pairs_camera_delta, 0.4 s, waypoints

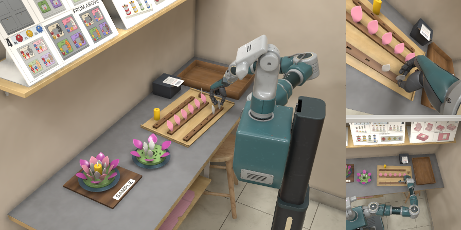R 226 -63 2016, 12 86 49, -83 -19 53, 16, tips 15 31 124, 23 62 125, 7 63 125, -10 40 66, -22 39 60. Base. Camera 1125, 0 -83 -56

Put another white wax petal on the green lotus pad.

position x=+0 y=+0 z=+0 grip=-11 thumb thumb_x=+0 thumb_y=+6 thumb_z=+0 index index_x=+0 index_y=-7 index_z=+0 middle middle_x=+0 middle_y=-7 middle_z=+0 ring ring_x=+0 ring_y=+0 ring_z=+0 little little_x=+1 little_y=-1 little_z=-1 | base forward=+0 left=+0 turn_left=+0.0
